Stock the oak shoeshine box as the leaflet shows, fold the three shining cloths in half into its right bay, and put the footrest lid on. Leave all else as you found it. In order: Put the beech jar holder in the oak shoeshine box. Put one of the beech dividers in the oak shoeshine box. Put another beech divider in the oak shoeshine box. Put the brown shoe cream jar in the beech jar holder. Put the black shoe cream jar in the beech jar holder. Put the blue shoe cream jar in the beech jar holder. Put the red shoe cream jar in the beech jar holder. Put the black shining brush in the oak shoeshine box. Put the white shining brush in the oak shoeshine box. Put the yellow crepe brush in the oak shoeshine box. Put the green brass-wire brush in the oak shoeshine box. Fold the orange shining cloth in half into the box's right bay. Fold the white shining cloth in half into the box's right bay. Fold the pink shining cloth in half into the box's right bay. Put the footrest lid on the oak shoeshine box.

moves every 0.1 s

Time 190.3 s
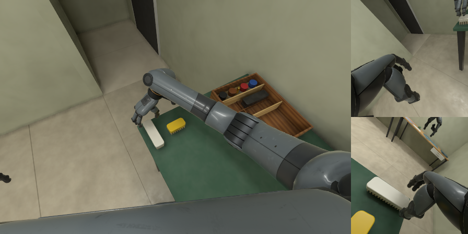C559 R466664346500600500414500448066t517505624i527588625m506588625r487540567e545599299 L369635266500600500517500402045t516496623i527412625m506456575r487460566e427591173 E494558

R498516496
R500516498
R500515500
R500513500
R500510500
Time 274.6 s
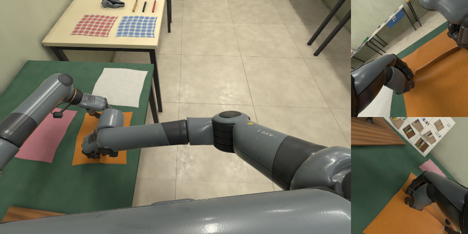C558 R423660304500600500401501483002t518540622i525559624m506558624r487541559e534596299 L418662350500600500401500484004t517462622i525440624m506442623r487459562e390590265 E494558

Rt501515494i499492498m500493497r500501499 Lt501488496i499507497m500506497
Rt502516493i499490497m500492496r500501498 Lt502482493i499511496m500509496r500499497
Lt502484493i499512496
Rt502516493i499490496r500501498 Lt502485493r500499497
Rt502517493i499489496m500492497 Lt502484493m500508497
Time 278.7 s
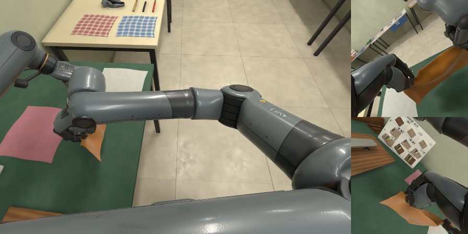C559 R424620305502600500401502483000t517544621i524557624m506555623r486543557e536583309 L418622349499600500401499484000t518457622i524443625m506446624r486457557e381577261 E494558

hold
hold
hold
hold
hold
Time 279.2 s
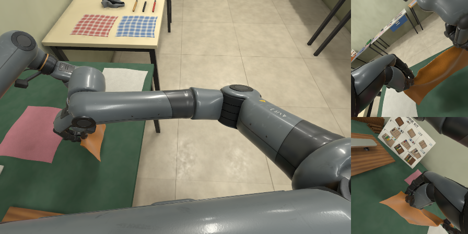C559 R424620305502600500401502483000t517544621i524557624m506555623r486543557e536583309 L418622349499600500401499484000t518457622i524443625m506446624r486457557e381577261 E494558

R500496500 L500496500
R500491500 L500491500
R500486500 L500485500
R501482499 L501482499e497491502
R500477499 L501478500e496488502
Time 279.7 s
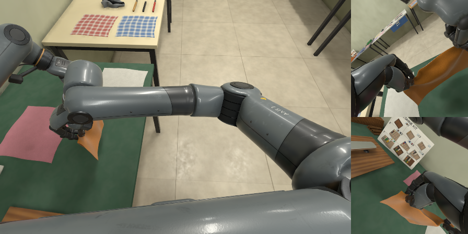C559 R424615305502600500401502483000t517544621i524557624m506555623r486543557e536581310 L418616349499600499401499484000t518457622i524443625m506446624r486457557e380575262 E494558

R500475500 L500475500
R500477500 L500476500
R500480500 L500480500
R500484500 L501485500
R500489499 L501489500
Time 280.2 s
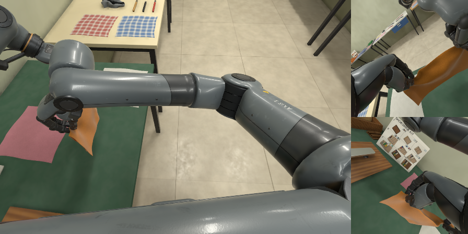C559 R424604305502600500401502483000t517544621i524557624m506555623r486543557e534576312 L418605349499600500401499484000t518457622i524443625m506446624r486457557e379570263 E494558

R500494500
L500498500
hold
hold
B499500500
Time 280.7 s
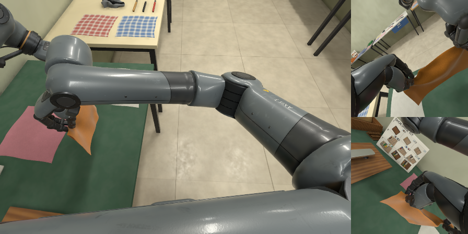C559 R424602305502600500401502483000t517544621i524557624m506555623r486543557e534576312 L418604349499600499401499484000t518457622i524443625m506446624r486457557e379570263 E494558

B491500500
B479500500
B465500500
B454500499
B445500499
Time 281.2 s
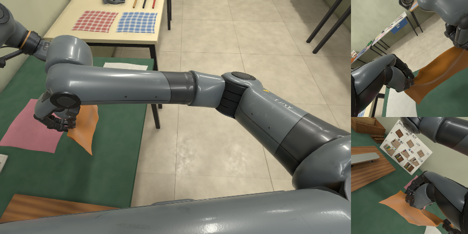C559 R424602305502600500401502483000t517544621i524557624m506555623r486543557e534576311 L418604349500600499401499484000t518457622i524443625m506446624r486457557e379570262 E494558

B440500499
B437500500
B438500500
B441500500
B449500500
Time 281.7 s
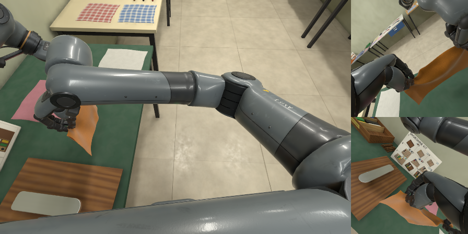C558 R424602305502600501401502483000t517544621i524557624m506555623r486543557e534576313 L418604349499600500401499484000t518457622i524443625m506446624r486457557e379570263 E494558

B458500500
R500501503 B469500500
B482500500
B494500501
B500500506
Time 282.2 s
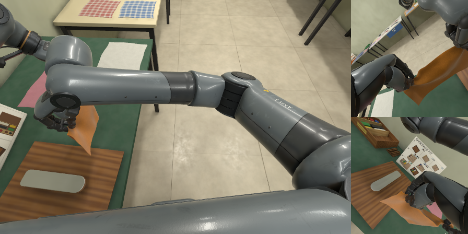C558 R424602305502600501401502483000t517544621i524557624m506555623r486543557e534576313 L418604350499600500401499484000t518457622i524443625m506446624r486457557e379570264 E494558

B501500514
B501500524
L499498496 B501500532
R499499497 L498499497 B500500539
B500500544
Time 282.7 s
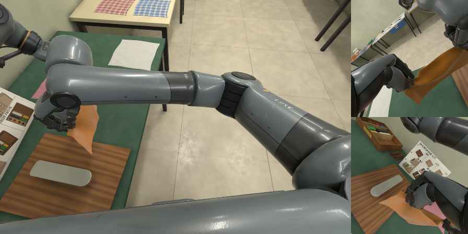C559 R424602305502600500401502483000t517544621i524557624m506555623r486543557e534576312 L418604349499600500401499484000t518457622i524443625m506446624r486457557e379570263 E494558

R499500500 B500500550
R500500500 L500500500 B500500556
R500500499 B500500562
L499499498 B500500567
B500500572
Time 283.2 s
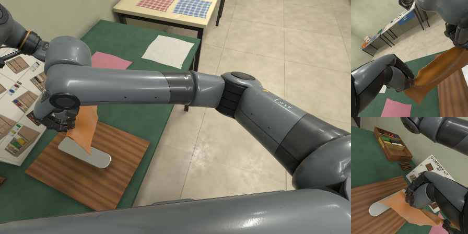C559 R424602304502600500401502483000t517544621i524557624m506555623r486543557e534576312 L417604349499600499401499484000t518457622i524443625m506446624r486457557e379570263 E494558

B500500577
B500500580
B500500582
B500500584
R500499499 B500500586
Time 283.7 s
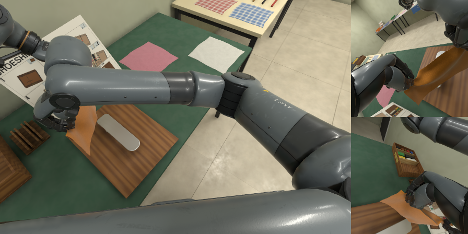C559 R424602304502600500401502483000t517544621i524557624m506555623r486543557e534576312 L417604349499600499401499484000t518457622i524443625m506446624r486457557e379570262 E494558

B500500586
L500500499 B500500585
B500500584
Rm500491496 B500500583
B500500581
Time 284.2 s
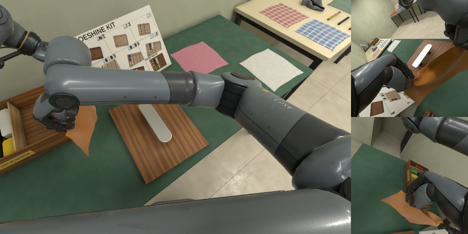C559 R424602304502600500401502483000t517544621i524557624m506555623r486543557e534576312 L417604349500600500401500484000t518457622i524443625m506446624r486457557e379570262 E494558

B500500578
B500500574
L501499500 B500500569
R501500500 B500500563
B500500557
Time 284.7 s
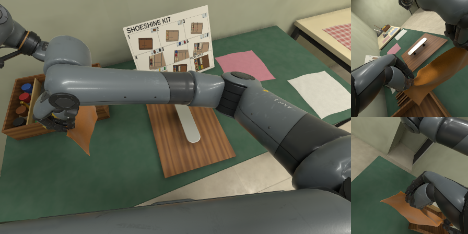C559 R424602304502600500401502483000t517544621i524557624m506554623r486543557e534576312 L417604349500600500401500484000t518457622i524443625m506446624r486457557e379570263 E494558

B500500551
B500500546
L501500500 B500500539
B500500532
L502500501 B500500524
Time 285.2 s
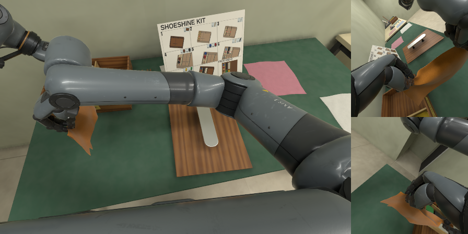C559 R424602304502600500401502483000t517544621i524557624m506554623r486543557e534576312 L418604349500600500401500484000t518457622i524443625m506446624r486457557e379570263 E494558

R502500501 B500500516
L502499501 B500500508
B504500502
B513500500
B526500501
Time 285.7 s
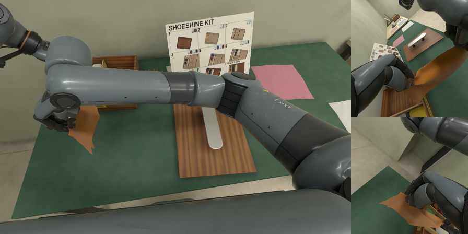C558 R424602305502600501401502483000t517544621i524557624m506554623r486543557e534576314 L418603350499600500401499484000t518457622i524443625m506446624r486457557e379570264 E494558

B538500503
B549500503
B556500504
R500500502 B560500504
B559500505
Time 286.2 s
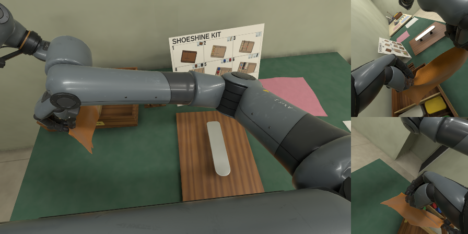C559 R424602305502600500401502483000t517544621i524557624m506554623r486543557e534576312 L418604349499600499401499484000t518457622i524443625m506446624r486457557e379570263 E494558

B556500505
B549500505
B540500503
B528500502
B513500501
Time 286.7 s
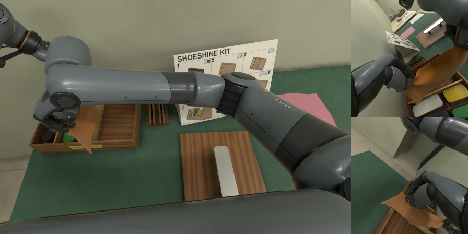C559 R424603304502600500401502483000t517544621i524557624m506554623r486543557e534576311 L418604349500600499401499484000t518457622i524443625m506446624r486457557e379570261 E494558

hold
hold
hold
L500501501
hold
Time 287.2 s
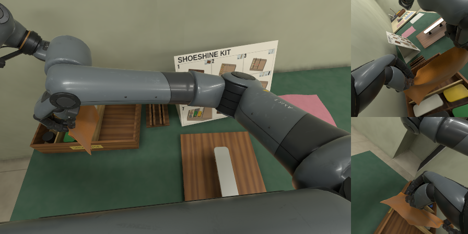C558 R424602305502600501401502483000t517544621i524557624m506554623r486543557e534576313 L418604349499600500401499484000t518457622i524443625m506446624r486457557e379570263 E494558

hold
hold
hold
hold
hold
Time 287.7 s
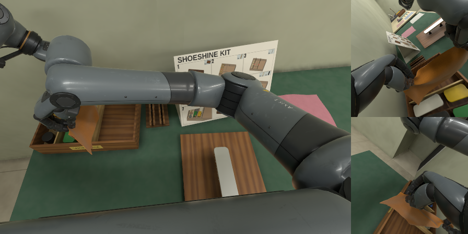C559 R424602305502600500401502483000t517544621i524557624m506554623r486543557e534576312 L418604349499600500401499484000t518457622i524443625m506446624r486457557e379570263 E494558

hold
hold
hold
hold
hold
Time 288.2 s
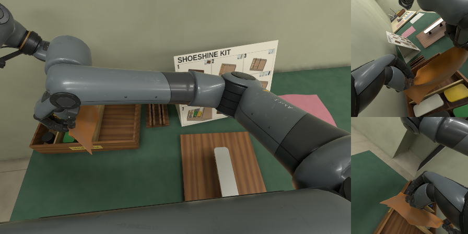C559 R424602305502600500401502483000t517544621i524557624m506554623r486543557e534576312 L418604349499600500401499484000t518457622i524443625m506446624r486457557e379570263 E494558

hold
hold
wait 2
R503499502 L503500502
R506499504 L506501504500501500500
R509499507500501500500 L510501507
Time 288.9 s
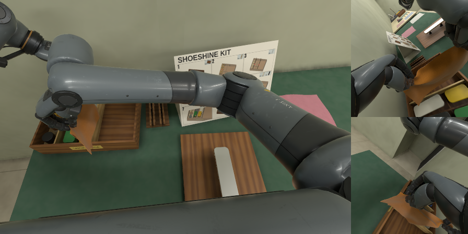C559 R425602306502600500401502483000t517544621i524557624m506554623r486543557e535576313 L419604350500600500401500484000t518457622i524443625m506446624r486457557e380570264 E494558

R511499509500502500500 L513501509500501500500
R513498511 L515502511500501500500
R514498512500501500500e515496505 L517501512500502500500
R515498512500502500500e517495505 L517502512
R515498512500502501500e516498503 L517502512501502500500
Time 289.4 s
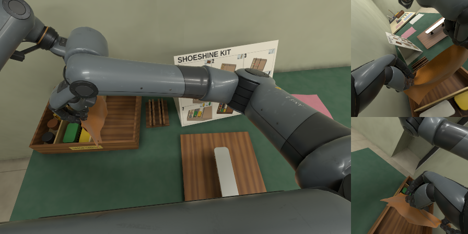C559 R432601311502600501401502486000t517544621i524557624m506554623r486543557e542575314 L427605356499600499401499487000t518457622i524443625m506446624r486457557e384572271 E494558

R514498512500502501500 L517502511
R514498511 L517501511500502500500
R515498511499502500500 L517501512
R515499512 L517502513501502499500
R515498513500502500500 L517502512
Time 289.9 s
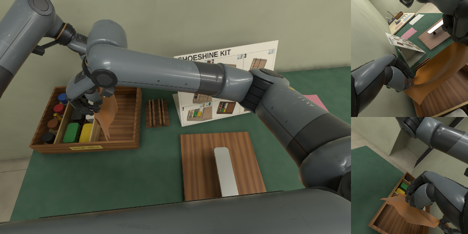C559 R440601318500600500401500490000t517544621i524557624m506554623r486543557e550576315 L436606362500600500400500491000t518457622i524443625m506446624r486457557e390573279 E494558

R514498512 L516501511500502500500
R513499510500502500500 L515501510
R512499509 L514502510501501500500
R509498508500501500500 L511501508501501500500
R507498506 L508501505
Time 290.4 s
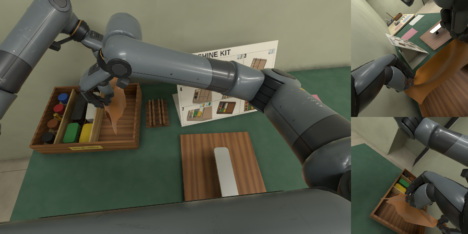C559 R446600323500600500400500492000t517544621i524557624m506554623r486543557e555576314 L444607368500600500400500493000t518457622i524443625m506446624r486457557e395573285 E494558

hold
hold
hold
L500500500
hold
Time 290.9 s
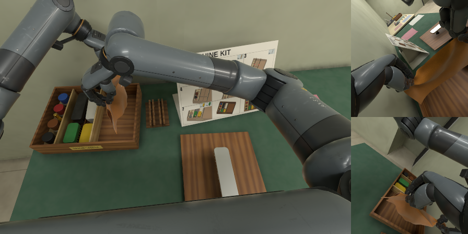C559 R447600324500600500400500493000t517544621i524557624m506554623r486543557e556576315 L445607368500600500400500494000t518457622i524443625m506446624r486457557e396573286 E494558

hold
hold
hold
hold
hold
